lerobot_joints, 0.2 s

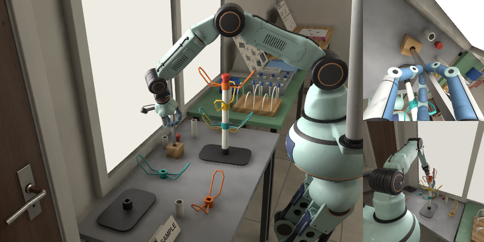R joints -3 51 78 -31 57 127, 561 -82 164, -11 -44 -89, -23 -86 45, 9, tips 0 -10 144, 13 5 145, -13 5 145. Torso joints 305. Base. Camera 250 1286 830, 18 -89 -43, -98 -18 -4
{"j1.pos": -2.6, "j2.pos": 51.0, "j3.pos": 78.5, "j4.pos": -31.2, "j5.pos": 57.3, "j6.pos": 127.3, "grip.pos": 6, "thumb_x.pos": 0.0, "thumb_y.pos": -10.0, "thumb_z.pos": 143.7, "index_x.pos": 12.7, "index_y.pos": 4.9, "index_z.pos": 145.1, "middle_x.pos": -12.6, "middle_y.pos": 4.9, "middle_z.pos": 145.1, "t1.pos": 304.7, "forward.pos": 0.0, "left.pos": 0.0, "turn_left.pos": 0.0}

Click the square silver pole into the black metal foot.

{"j1.pos": -2.6, "j2.pos": 50.8, "j3.pos": 78.2, "j4.pos": -31.0, "j5.pos": 57.9, "j6.pos": 127.0, "grip.pos": 0, "thumb_x.pos": 0.0, "thumb_y.pos": -7.0, "thumb_z.pos": 142.2, "index_x.pos": 2.5, "index_y.pos": 1.5, "index_z.pos": 140.2, "middle_x.pos": -2.5, "middle_y.pos": 1.5, "middle_z.pos": 140.2, "t1.pos": 304.7, "forward.pos": -0.1, "left.pos": 0.1, "turn_left.pos": 0.0}
